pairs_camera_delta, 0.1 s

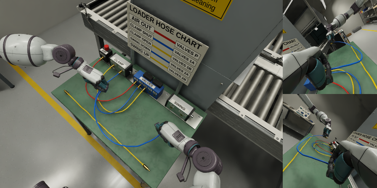R 91 180 763, -24 17 96, -53 -85 1, 0, tips 25 47 134, 28 65 136, 9 56 80. L -200 -20 867, 29 58 76, -86 -18 47, 0, tips 24 -49 133, 28 -63 135, 8 -56 78. Base. Camera 1746, 6 -50 -86

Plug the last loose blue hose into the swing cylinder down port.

R: position x=+31 y=-18 z=+21 rotation rx=+2.2 ry=-2.8 rz=-4.4 thumb thumb_x=+2 thumb_y=+21 thumb_z=-12 index index_x=+4 index_y=-19 index_z=-13 middle middle_x=+0 middle_y=+0 middle_z=-1 | L: position x=+52 y=+4 z=-4 rotation rx=+0.3 ry=+4.8 rz=+4.1 thumb thumb_x=+3 thumb_y=-19 thumb_z=-11 index index_x=+4 index_y=+17 index_z=-11 middle middle_x=+0 middle_y=+0 middle_z=+0 | base forward=+0 left=+0 turn_left=+0.0
